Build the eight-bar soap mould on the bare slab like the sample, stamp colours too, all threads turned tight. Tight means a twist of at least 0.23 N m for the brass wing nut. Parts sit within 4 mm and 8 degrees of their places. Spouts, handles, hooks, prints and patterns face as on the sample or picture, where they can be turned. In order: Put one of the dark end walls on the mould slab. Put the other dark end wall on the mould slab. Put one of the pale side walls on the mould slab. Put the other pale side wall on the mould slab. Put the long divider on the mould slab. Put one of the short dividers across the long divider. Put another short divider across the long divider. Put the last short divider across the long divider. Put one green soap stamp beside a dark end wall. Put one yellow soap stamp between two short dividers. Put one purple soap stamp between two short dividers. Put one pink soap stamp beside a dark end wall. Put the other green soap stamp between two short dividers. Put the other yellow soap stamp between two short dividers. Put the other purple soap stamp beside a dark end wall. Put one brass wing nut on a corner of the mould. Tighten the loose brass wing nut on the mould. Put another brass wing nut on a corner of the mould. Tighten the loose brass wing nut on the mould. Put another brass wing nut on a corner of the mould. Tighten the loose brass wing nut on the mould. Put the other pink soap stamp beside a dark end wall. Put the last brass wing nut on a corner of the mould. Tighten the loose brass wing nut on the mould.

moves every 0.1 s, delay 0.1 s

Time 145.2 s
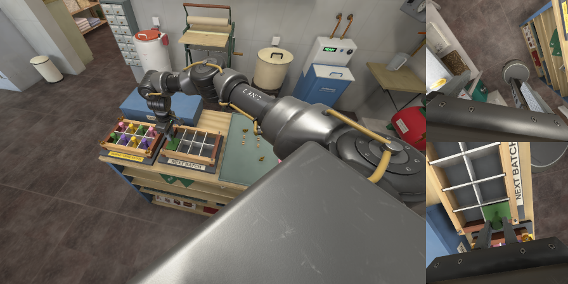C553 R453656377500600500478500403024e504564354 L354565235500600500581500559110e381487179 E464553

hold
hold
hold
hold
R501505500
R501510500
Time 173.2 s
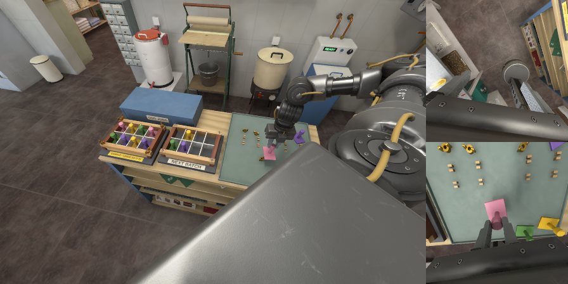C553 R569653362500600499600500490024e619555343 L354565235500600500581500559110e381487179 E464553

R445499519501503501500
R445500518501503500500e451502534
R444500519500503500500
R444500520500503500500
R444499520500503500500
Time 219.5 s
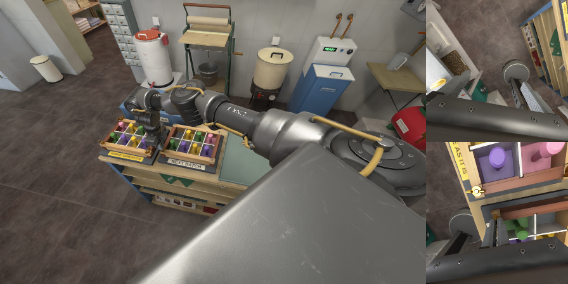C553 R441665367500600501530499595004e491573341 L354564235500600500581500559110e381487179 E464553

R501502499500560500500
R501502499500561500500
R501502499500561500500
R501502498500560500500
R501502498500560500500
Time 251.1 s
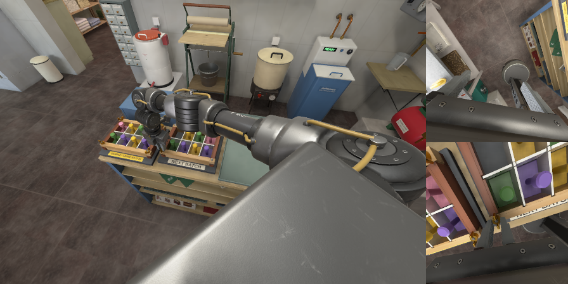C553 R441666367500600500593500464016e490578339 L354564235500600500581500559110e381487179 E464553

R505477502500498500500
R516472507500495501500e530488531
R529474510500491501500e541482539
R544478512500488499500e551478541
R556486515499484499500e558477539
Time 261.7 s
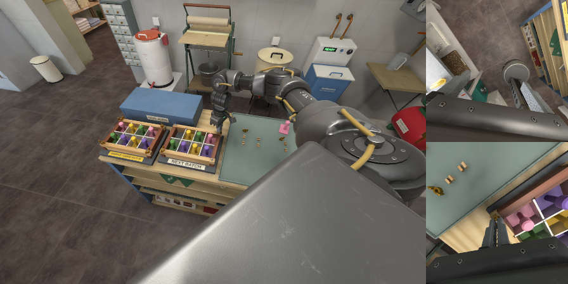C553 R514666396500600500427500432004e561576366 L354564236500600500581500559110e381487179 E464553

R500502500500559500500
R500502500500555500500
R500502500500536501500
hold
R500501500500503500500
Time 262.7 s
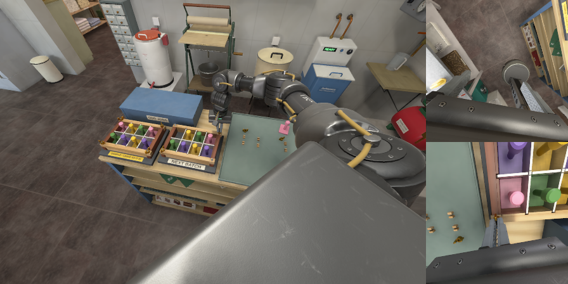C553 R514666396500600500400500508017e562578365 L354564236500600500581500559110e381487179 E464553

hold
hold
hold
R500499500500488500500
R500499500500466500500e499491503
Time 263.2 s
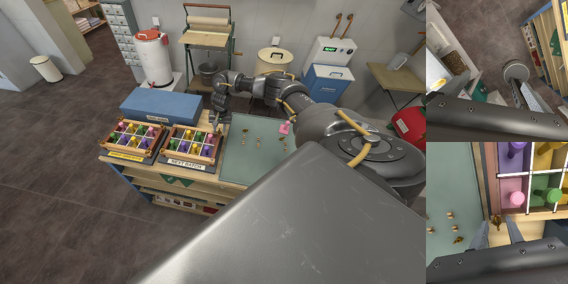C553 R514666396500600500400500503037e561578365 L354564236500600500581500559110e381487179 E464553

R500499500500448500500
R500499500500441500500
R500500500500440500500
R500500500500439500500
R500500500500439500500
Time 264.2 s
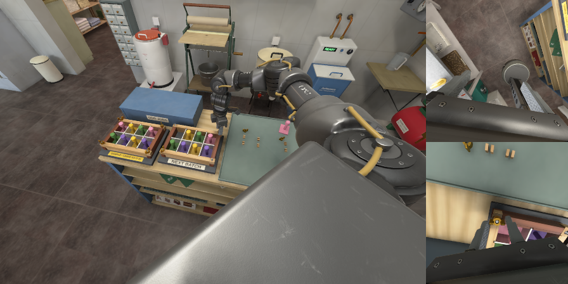C553 R514666396500600500541500409037e560568368 L354564236500600500581500559110e381487179 E464553

R500499500500440500500
R501500500500440500500e496488502
R500500500500440500500
R500499500501441500500
R500500500501440500500
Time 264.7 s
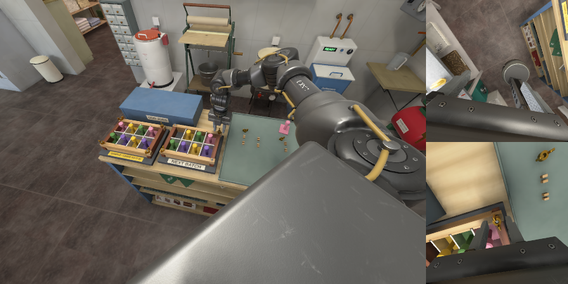C553 R514666396500600500600500490037e557563368 L354564235500600500581500559110e381487179 E464553

R500499500500440500500
R500500500500440500500e492488502
R500499500500440501500
R500500500500440500500e497494500
R500500500500440500500e499500500
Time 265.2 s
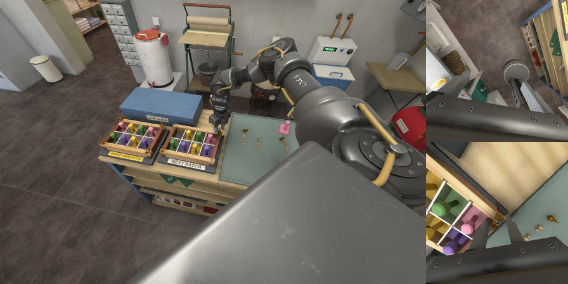C553 R514666396499600500558501581037e555558369 L354564235500600500581500559110e381487179 E464553

R500500500500441500500e501501499
R501500500500440500500
R500500500500440500500e501500499
R500499500501440500500
R500500500501440500500
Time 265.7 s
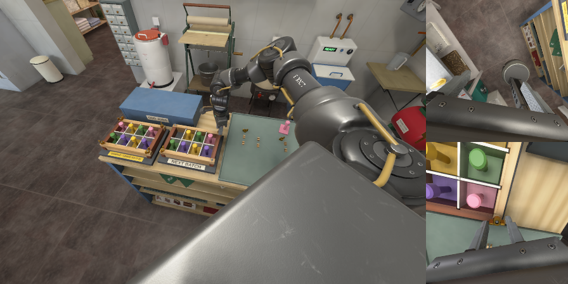C553 R514666396500600500470500595037e554558369 L354564235500600500581500559110e381487179 E464553

R500499500500439500500
R500500499500453500500
R500499500500475500500
hold
hold
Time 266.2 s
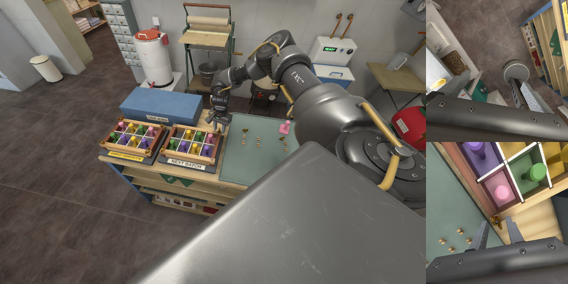C553 R514665396500600500413500549037e552554369 L354564236500600500581500559110e381487179 E464553

hold
R500500500500500500463
hold
hold
hold
hold
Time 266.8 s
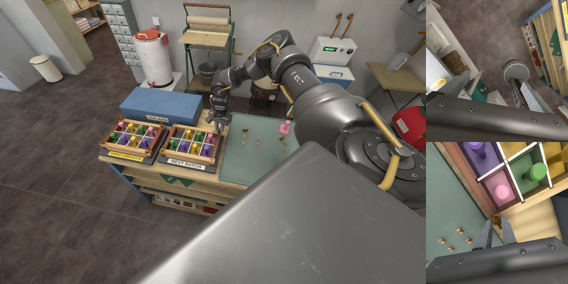C553 R514665396500600500413500549006e552554369 L354564236500600500581500559110e381487179 E464553

hold
R500500500500504500500
R500500500500523500500
R500500500500544500500
R500500500500556501500
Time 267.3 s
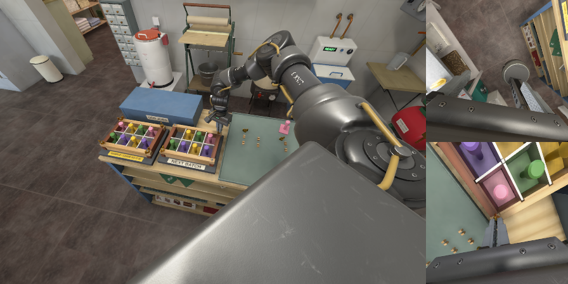C553 R514665396500600500424500565004e553556369 L354564235500600500581500559110e381487179 E464553

R500500500500559501500
R500500500500560500500
R500500500499559500500
R500500500500559501500
R500500500500560501500
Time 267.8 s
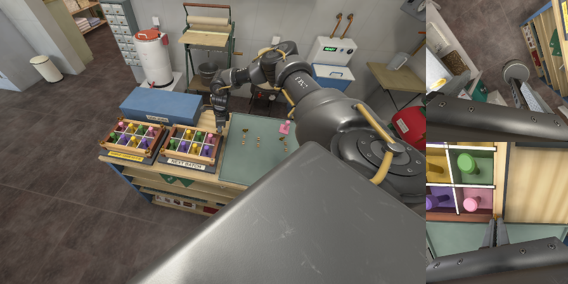C553 R514665396500600499516501599004e557562369 L354564235500600500581500559110e381487179 E464553

R500500500500559500500
R500500500500558500500
R500500500500559500500
R500500500500559500500e503507498
R500500500500560500500
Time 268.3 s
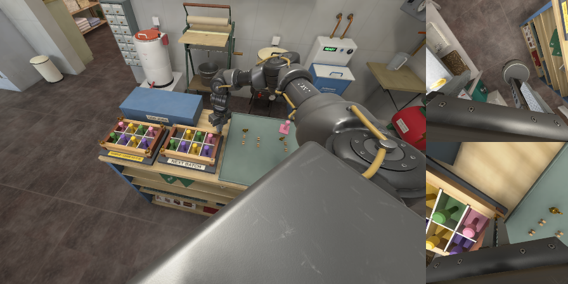C553 R514666396500600500593500537004e560568368 L354564235500600500581500559110e381487179 E464553

R500500500500559500500
R500500500500559500500
R500499500500559500500
R500499500500560500500
R500499500500560501500
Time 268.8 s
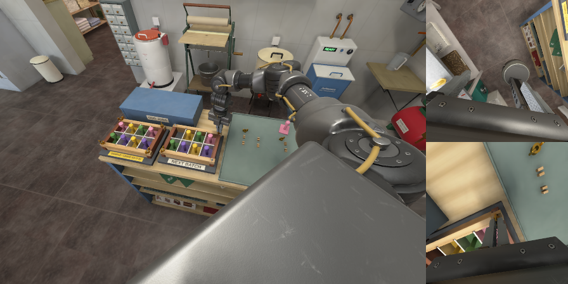C553 R514666396500600500579500439004e561573366 L354565235500600500581500559110e381487179 E464553

R500499500500559500500
R500499500499558500500e501506498
R500499500500560500500e500500500
R500499500500560500500
R500499500500559501500e501497501
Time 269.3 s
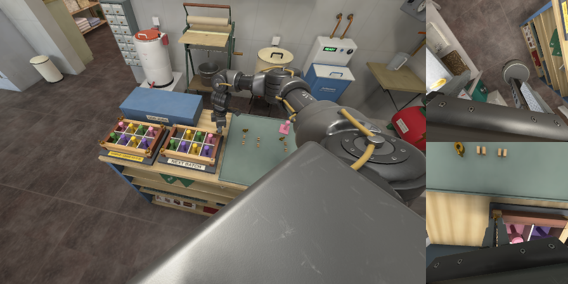C553 R514666396500600500488500401004e561575366 L354564235500600500581500559110e381487179 E464553

R500499500500560500500
R500499500500559500500e500498500
R500499500500559500500
R500499500500559500500
R500499500500555500500e502505498
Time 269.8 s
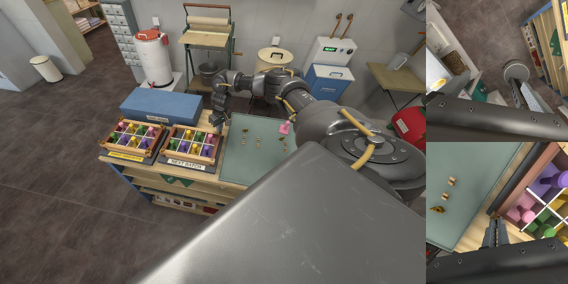C553 R514666396500600500414500450004e561576366 L354565235500600500581500559110e381487179 E464553

R500499500500537501500
hold
R500499499500503500500
hold
hold
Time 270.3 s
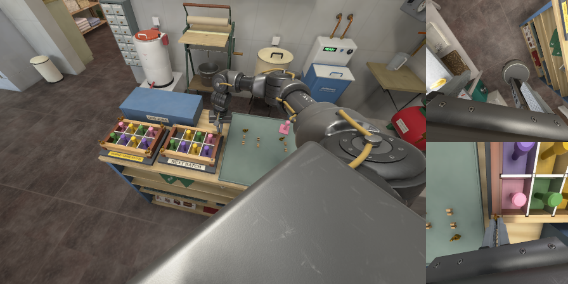C553 R514666396500600500400500501004e561577365 L354564235500600500581500559110e381487179 E464553

hold
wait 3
R500498498
hold
hold
hold
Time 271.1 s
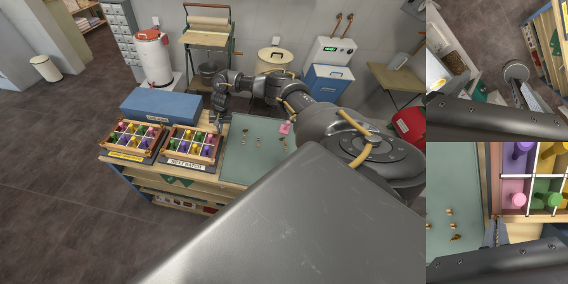C553 R514666396500600500400500501004e562577365 L354564235500600500581500559110e381487179 E464553

R500498498500500500533
hold
hold
R500499500
hold
hold
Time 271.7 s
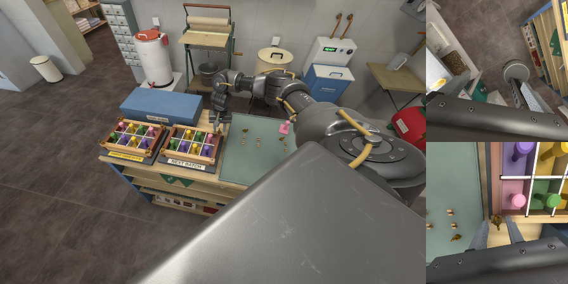C553 R514665396500600500400500501037e562577365 L354564236500600500581500559110e381487179 E464553

R500500500500496500500
R500500500500477500500e500492502
R500500500500455500500
R500500499500443500500e497487504
R500500499500440500500
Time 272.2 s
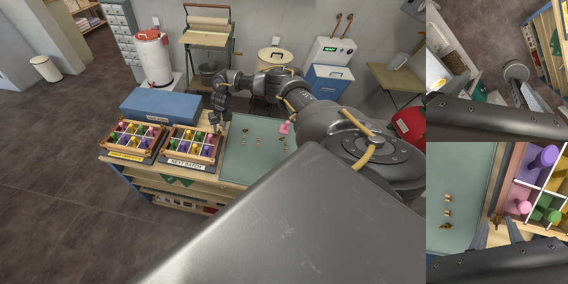C553 R514666396500600500412500452037e561574366 L354564236500600500581500559110e381487179 E464553

R500500500500440500500
R501500500500440500500
R500499500500440500500e498489502
R500500500500440500500
R500500500500441500500
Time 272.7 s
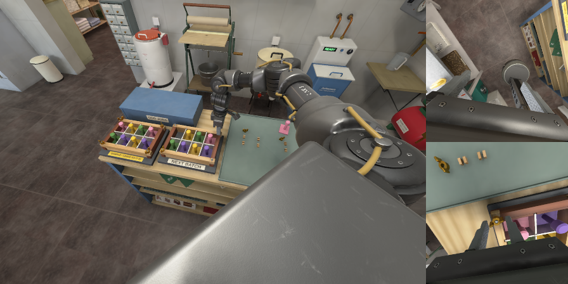C553 R514666396500600500498500400037e560569367 L354564235500600500581500559110e381487179 E464553

R500500500501441500500
R500499500501440501500
R500500500500439500500
R500500500500440500500
R500500500500440500500
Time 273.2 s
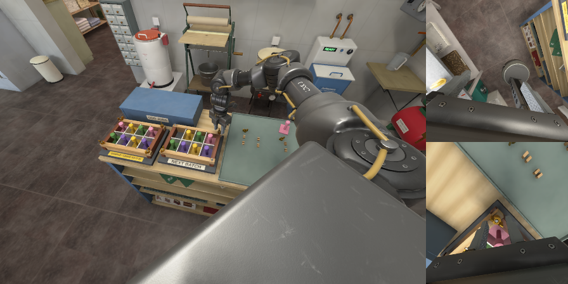C553 R514666396500600500580500439037e559565368 L354564235500600500581500559110e381487179 E464553

R501500500500440500500e494487502
R500500500501439500500
R500499500501440500500
R500499500500440500500
R500500500500441500500
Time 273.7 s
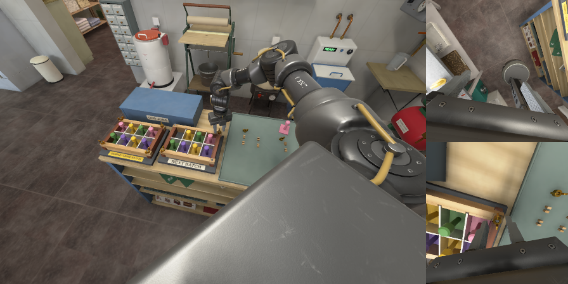C553 R514666396500600500588500548037e555559369 L354564236500600500581500559110e381487179 E464553

R500500500500441500500e500497499
R500500500500440500500
R501500500500440500500e501501500
R500500500500440501500e503503500
R500500500500441501500e503503500
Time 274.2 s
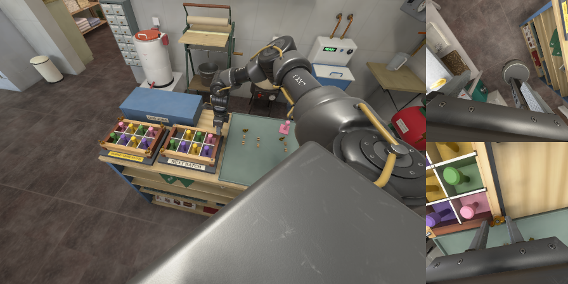C553 R514666396499600500503500600037e555558369 L354564235500600500581500559110e381487179 E464553

R500500500501440500500
R500500500501439500500
R500500500500440500500
R500500500500444500500
R500500500500463500500
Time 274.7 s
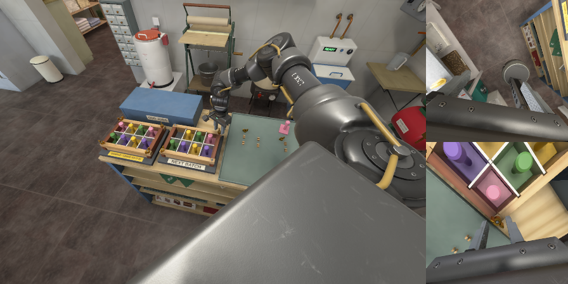C553 R514666396499600500421500562037e553556369 L354564235500600500581500559110e381487179 E464553

hold
hold
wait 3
R500500500
hold
hold
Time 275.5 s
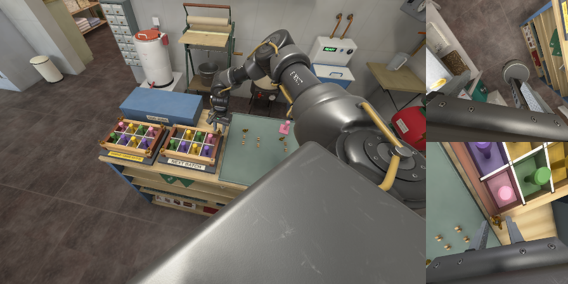C553 R514666396499600500410500543037e551554369 L354564235500600500581500559110e381487179 E464553

R500500500500500500463
hold
hold
hold
hold
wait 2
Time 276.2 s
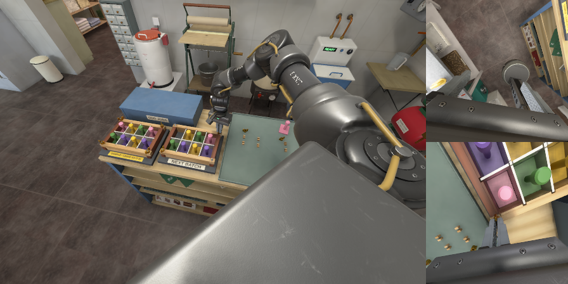C553 R514666396499600499410500543004e551554369 L354564235500600500581500559110e381487179 E464553

hold
R500500500500512500500
R500500500500534500500
R500500500500552500500
R500500500500558500500
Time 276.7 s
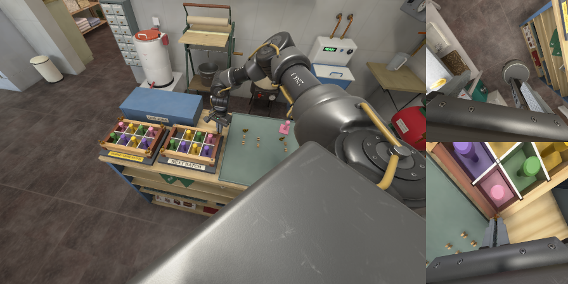C553 R514666396500600500433500575004e553556369 L354564235500600500581500559110e381487179 E464553

R500500500500560500500
R500500500500560500500
R500500500500560500500
R500500500500560500500
R500500499500559500500
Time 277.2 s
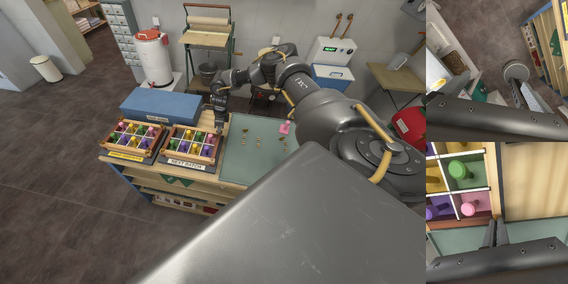C553 R514666396500600500530500595004e557563368 L354564235500600500581500559110e381487179 E464553

R500500499500560500500
R500500499499559500500
R500500499499559500500
R500500499499560500500
R500500499500560500500
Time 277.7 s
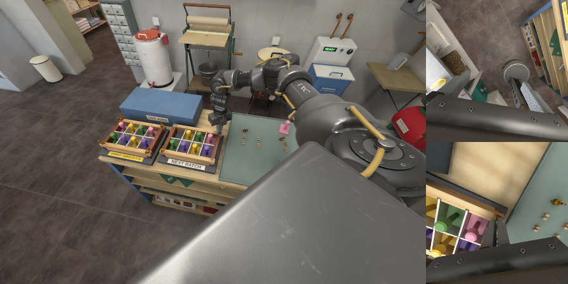C553 R514666396500600500598500522004e559569367 L354564235500600500581500559110e381487179 E464553

R500499499500560500500
R500499499499560500500e502507498
R499499499499559501500
R499499499499560501500
R499499499499559501500
